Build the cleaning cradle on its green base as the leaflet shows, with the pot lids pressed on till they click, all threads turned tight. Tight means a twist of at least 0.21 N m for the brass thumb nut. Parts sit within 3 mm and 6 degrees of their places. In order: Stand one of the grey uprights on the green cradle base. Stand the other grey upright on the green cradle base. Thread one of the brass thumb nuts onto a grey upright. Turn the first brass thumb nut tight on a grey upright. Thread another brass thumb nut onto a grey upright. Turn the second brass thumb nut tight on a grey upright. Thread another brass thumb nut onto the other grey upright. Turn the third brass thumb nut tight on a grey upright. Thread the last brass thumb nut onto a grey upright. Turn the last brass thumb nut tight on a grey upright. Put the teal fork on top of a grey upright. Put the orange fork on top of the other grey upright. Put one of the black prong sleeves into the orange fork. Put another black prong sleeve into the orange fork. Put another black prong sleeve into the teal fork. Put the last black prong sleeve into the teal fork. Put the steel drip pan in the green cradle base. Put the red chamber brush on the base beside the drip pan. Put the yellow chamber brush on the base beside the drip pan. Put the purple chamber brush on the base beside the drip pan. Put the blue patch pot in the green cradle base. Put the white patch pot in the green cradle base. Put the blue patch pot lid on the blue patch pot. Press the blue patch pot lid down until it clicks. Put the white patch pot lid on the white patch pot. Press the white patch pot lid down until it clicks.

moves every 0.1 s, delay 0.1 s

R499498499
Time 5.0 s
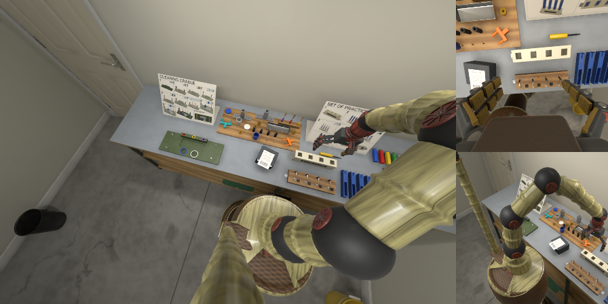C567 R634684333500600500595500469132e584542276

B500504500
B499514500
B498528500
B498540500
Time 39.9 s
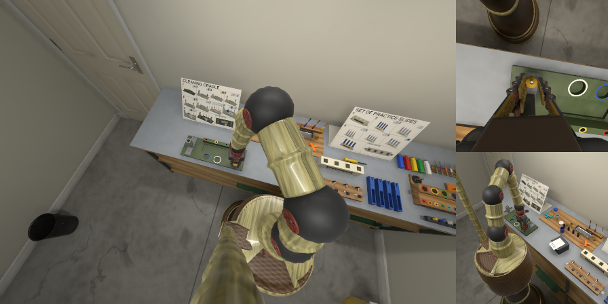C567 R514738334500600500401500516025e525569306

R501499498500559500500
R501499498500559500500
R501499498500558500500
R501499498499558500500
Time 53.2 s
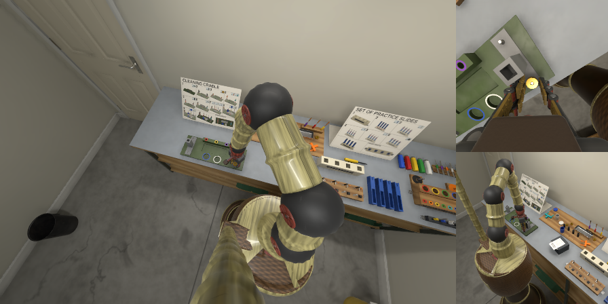C567 R514738334500600500567500425032e524568308

R501498498500456500500
R501499499500444500500
R501499499500442500500
R501499499500442500500
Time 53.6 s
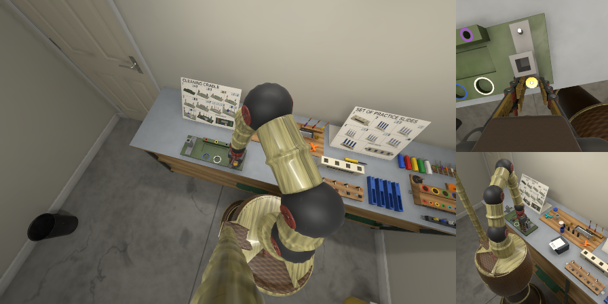C567 R514738334500600500597500477032e524568308

R501498499500441501500
R500498500500441501500
R500498499501442500500
R500498499501442500500
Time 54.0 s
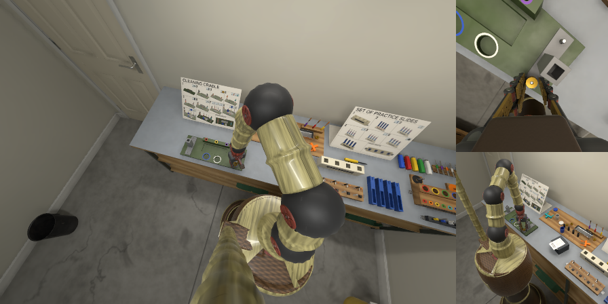C567 R514738334500600500588501547032e524568308

R501498498500441500500
R501498499500441500500
R500499499500442501500
R500499499500442501500
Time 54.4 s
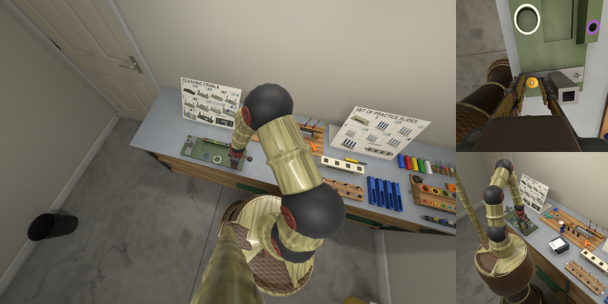C567 R514738334500600500525500597032e524568307

R501498499500441500500
R501498499501441500500
R500498498500442500500
R500499498500442500500
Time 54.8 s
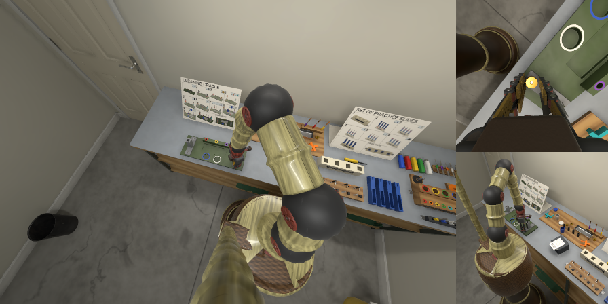C567 R514738334500600500446500584032e524568307

R500498499500441501500
R501498499500441501500
R501498499500445501485
R501499499500465500500
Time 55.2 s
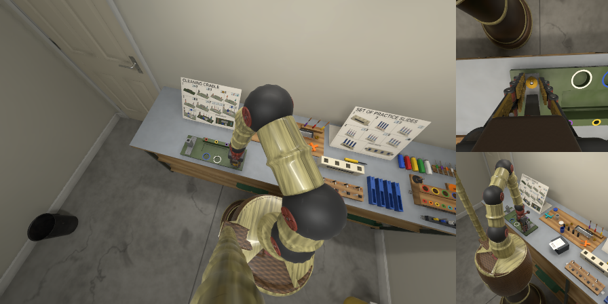C567 R514738334500600499401500517032e524569307

R501499499500486500500
hold
R500498498
hold
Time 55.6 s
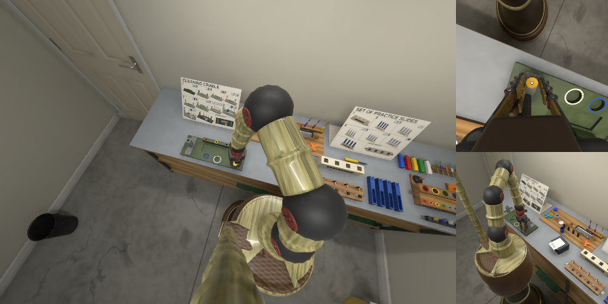C567 R514738334500600499401500485026e524569307

hold
hold
hold
R501498498500500500490
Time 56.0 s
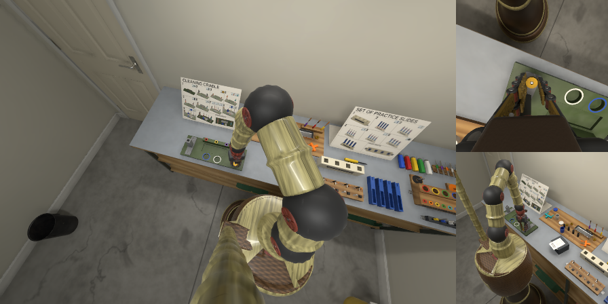C567 R514738334500600499401500485025e524569306

hold
hold
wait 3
R501498499500523500500
R501498499500546500500
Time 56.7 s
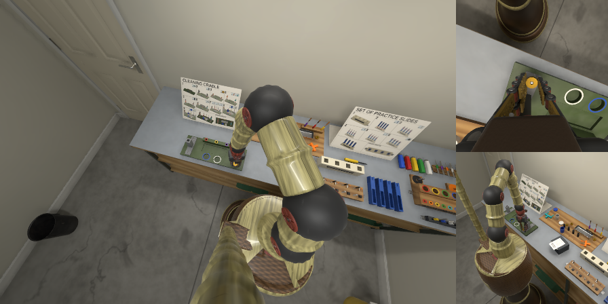C567 R514738334500600499401500485025e524569306

R501498499500558500500
R501498499500558500500
R501498499500558499500
R501498499500558499500
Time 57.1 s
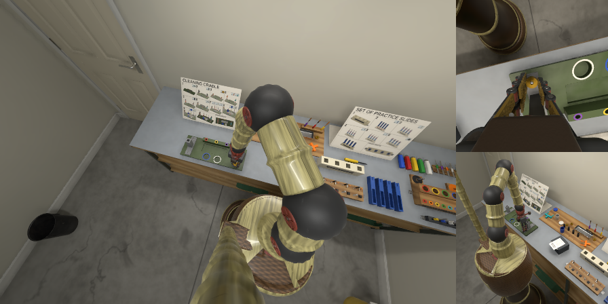C567 R514738334499600500416500554025e524569307

R501498498500559499500
R500498498500559500500
R500498499500559500500
R500498499500558500500
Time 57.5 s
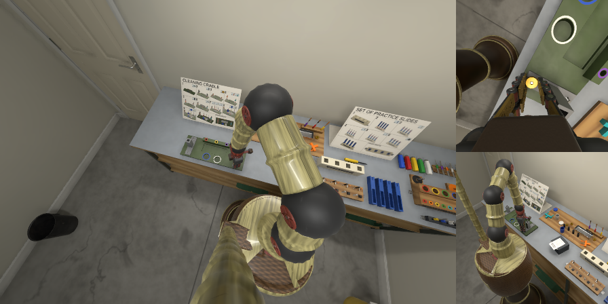C567 R514738334500600500483500598025e524568307

R500498499500558500500
R500498499500559500500
R500498499500559500500
R500498499499559500500
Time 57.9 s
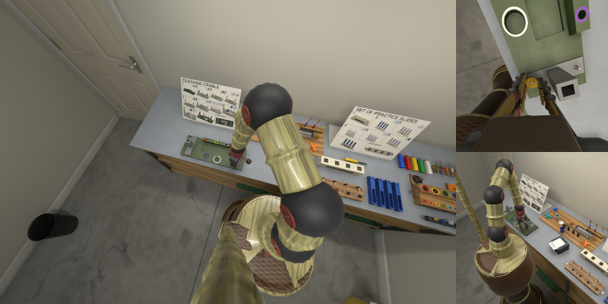C567 R514738334500600500569500573025e524568308

R500498499499558500500
R500498499500558500500
R500498499500559500500
R500498499500559500500
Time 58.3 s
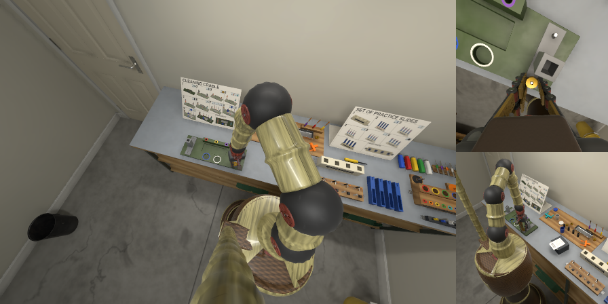C567 R514738334500600500600500510025e523568308

R500498499500559499500
R501498499500555499510
R501498499500536500507
hold
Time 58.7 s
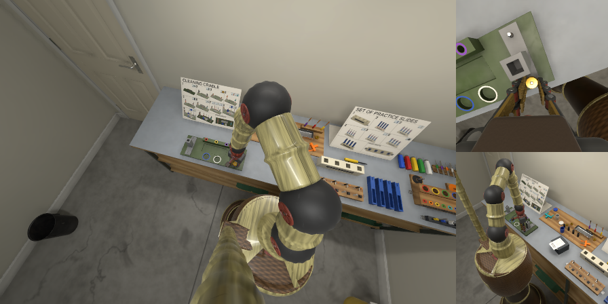C567 R514738334500600500575500434025e523568309

hold
hold
hold
R500498498500496500500
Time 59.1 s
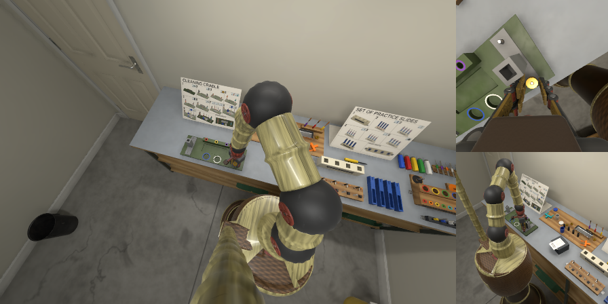C567 R514738334499600500566500425032e524568309

R500498499500477500500
R501498499500456500500
R501499499500444500500
R501498499500442500500
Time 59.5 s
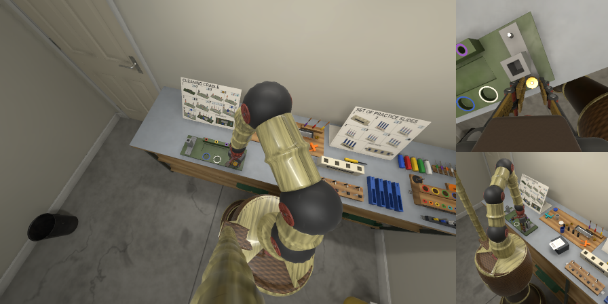C567 R514738334500600500586500449032e524568309

R500498499501442500500
R500498499501442501500
R501499498500441501500
R501498499500441500500
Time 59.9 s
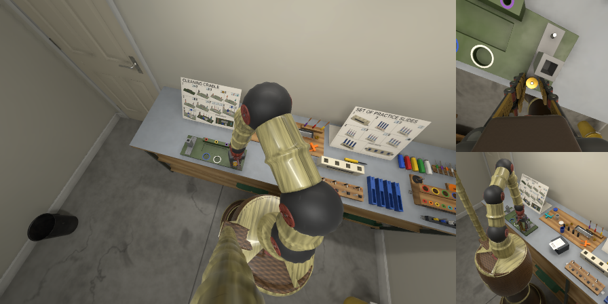C567 R514738334500600500596500528032e524568308

R501498499500442500500
R500498499500442500500
R500499499500441500500
R500499499501441501500
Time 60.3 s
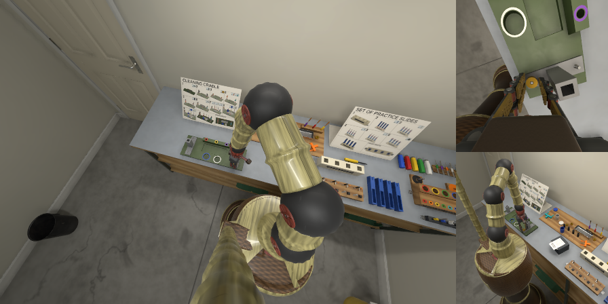C567 R514738334500600500545500589032e524568308

R501499499500442501500
R501498499500442500500
R501498499500441500500
R500498498501441501500
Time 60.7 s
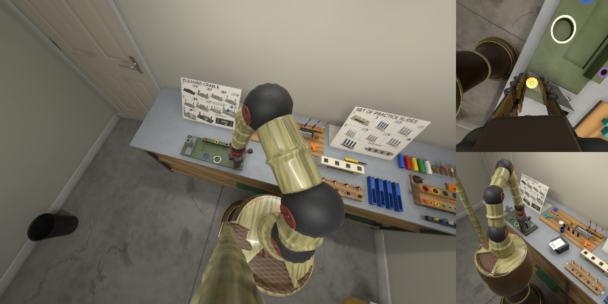C567 R514738334500600499464500593032e524569308

R500498498501442501500
R501498498500442500500
R501499499500441500500
R500499499500445500468
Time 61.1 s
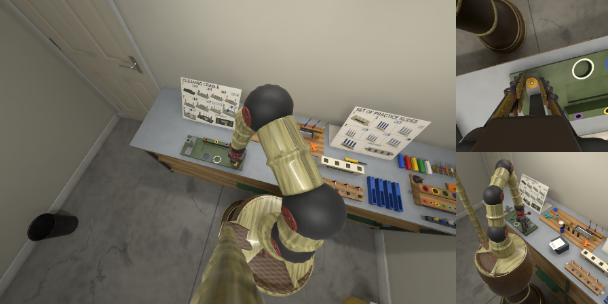C567 R514738334500600500404500527032e524569307

R500498499500465501500
R500498499500486500500
R501498499
hold
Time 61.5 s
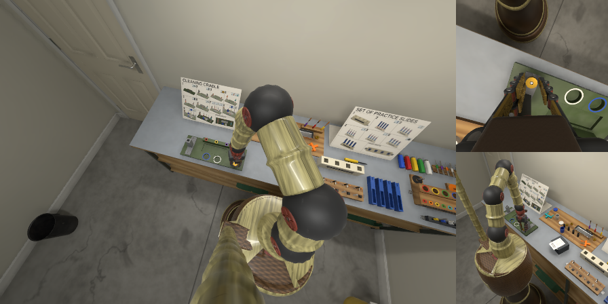C567 R514738334500600499401500485032e524569307

hold
hold
hold
hold
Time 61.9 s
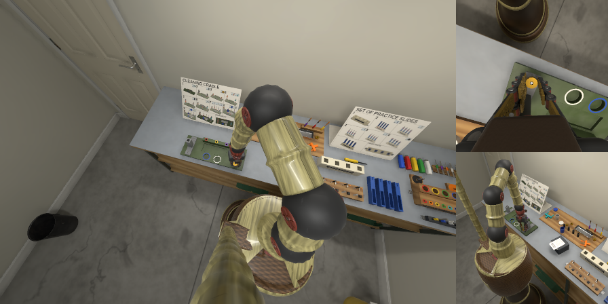C567 R514738334500600499401500485026e524569307

hold
hold
hold
R501498499501523500500
R501498499501546500500
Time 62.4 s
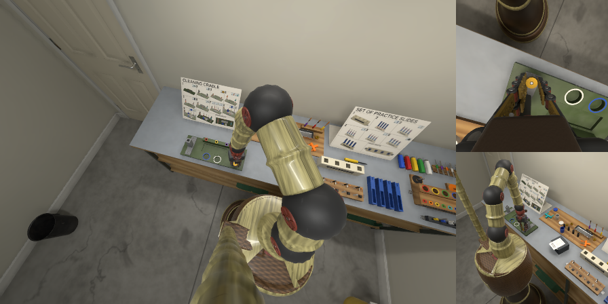C567 R514738334500600499401500486025e524569307

R501498499500557500500
R501498499500558500500
R501498499500559500500
R501498499500559500500
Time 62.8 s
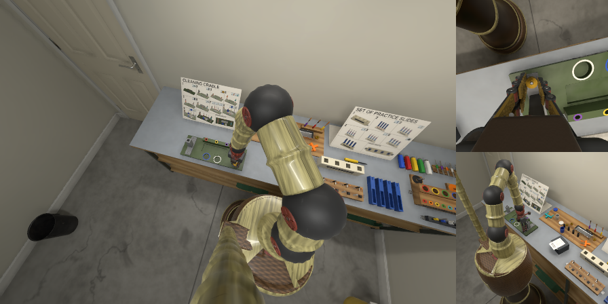C567 R514738334500600500416500554025e524569307

R501498499500558499500
R501498499500558499500
R501498498500559500500
R501498498500559500500
